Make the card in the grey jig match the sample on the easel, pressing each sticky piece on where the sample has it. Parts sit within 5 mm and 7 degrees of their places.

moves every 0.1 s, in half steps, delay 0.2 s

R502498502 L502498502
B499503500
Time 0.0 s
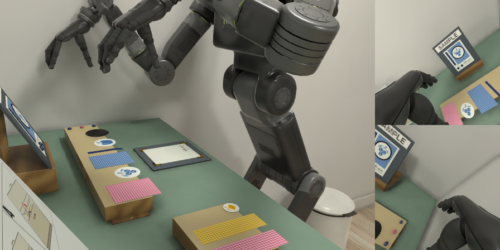C518 R411541517500600500411500454096t515488623i521606624m504606625r487607622l472604602e477550553 L471527433500600500589500547096t515512623i521394624m504394625r487393622l472396602e548507395

B496510500
B492520500
B488530500
B484540501
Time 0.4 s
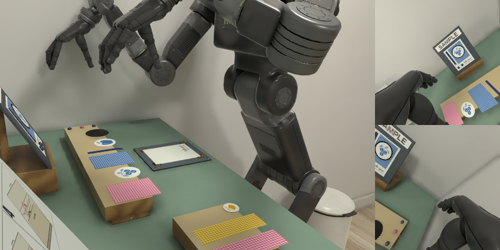C518 R412542516501600500411500454096t515488623i521606624m504606625r487607622l472604602e479550552 L473527432501600500589500547096t515512623i521394624m504394625r487393622l472396602e550507394

B481548501
B479554501
B477558501
B476561501
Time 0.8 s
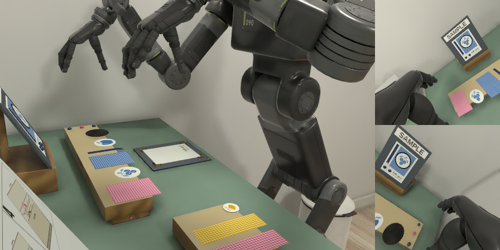C518 R428541502500600500412500453096t515488623i521606624m504606625r487607622l472604602e492550541 L488527419500600500588500547096t515512623i521394624m504394625r487393622l472396602e563507383

B476562500
B476560500
B476558501
B478554501
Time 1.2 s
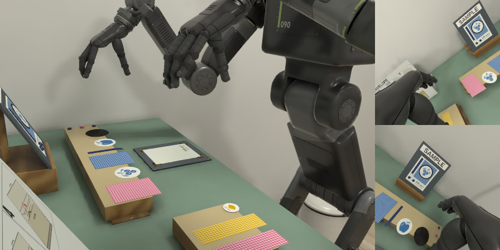C518 R448541484500600500412500453096t515488623i521606624m504606625r487607622l472604602e512550523 L509527401500600500588500547096t515512623i521394624m504394625r487393622l472396602e584507365

B482548501
B485540501
B487532500
B491521500
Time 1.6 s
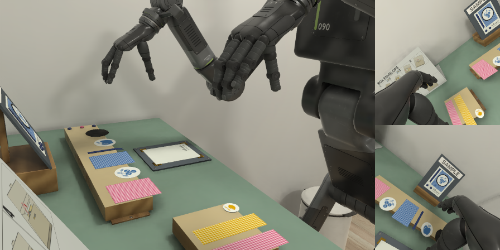C518 R467541468500600500412500453096t515488623i521606624m504606625r487607622l472604602e531550507 L528527385500600500588500547096t515512623i521394624m504394625r487393622l472396602e603507349

B495511500
hold
hold
hold
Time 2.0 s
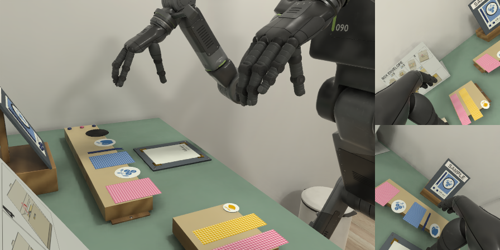C518 R473541463500600500412500453096t515488623i521606624m504606625r487607622l472604602e539550500 L535527379500600500588500547096t515512623i521394624m504394625r487393622l472396602e610507343

hold
hold
hold
hold
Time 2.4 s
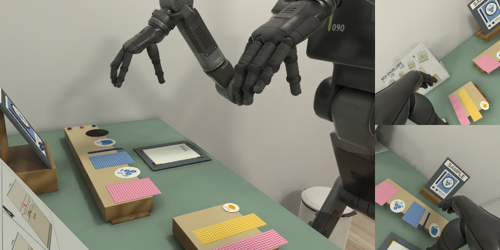C518 R472541463500600500412500453096t515488623i521606624m504606625r487607622l472604602e539550500 L534527380500600500588500547096t515512623i521394624m504394625r487393622l472396602e611507343

hold
hold
Lt507496501i500497499m500499500
Lt537474501i501491496m500491499r500496499
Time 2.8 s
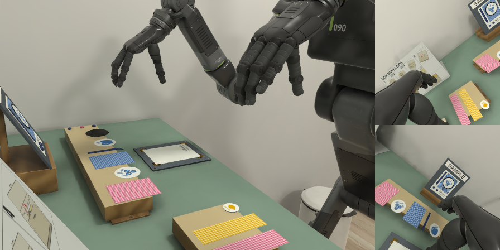C518 R473541463500600500412500453096t515488623i521606624m504606625r487607622l472604602e539550500 L534527380500600500588500547096t515512623i521394624m504394625r487393622l472396602e611507343

Lt557443487i503475486m500478495r499487495l497496497
Lt548419466i505470479m500462483r497472485l494491493
Lt508414454i504473478m500466480r496470480l490484486
Lt485441465i503485485m501479484r496480485l491484485
